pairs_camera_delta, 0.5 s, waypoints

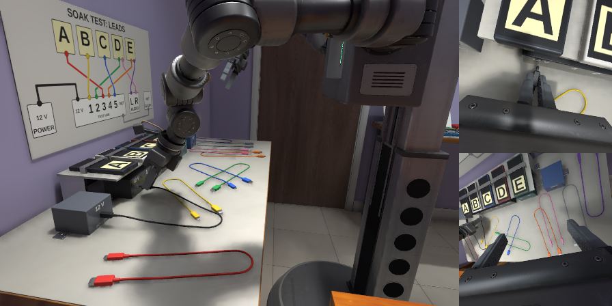R -14 -296 1086, -44 89 4, 15 3 99, 110. L -219 82 704, -51 80 33, 17 -28 94, 10. Base. Camera 321, 2 -96 -29

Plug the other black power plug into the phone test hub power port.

R: position x=+0 y=+0 z=+0 | L: position x=-15 y=-1 z=+3 rotation rx=-0.2 ry=-0.1 rz=+0.4 grip=-10 | base forward=+0 left=+0 turn_left=+0.0
